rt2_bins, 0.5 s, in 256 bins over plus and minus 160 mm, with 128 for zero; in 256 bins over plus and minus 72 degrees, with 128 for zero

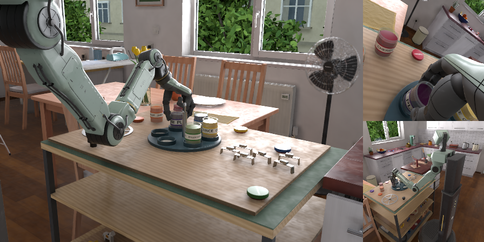R 721 145 83, 0 0 -100, 95 -32 0, 51, tips 20 20 149, 31 90 150, 8 90 150, -14 52 67. Base. Camera -305 -811 457, 71 65 -27, 67 -74 1

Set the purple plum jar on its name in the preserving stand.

0 128 128 126 128 128 128 119 128 123 128 128 134 128 128 134 128 128 127 130 128 128 128
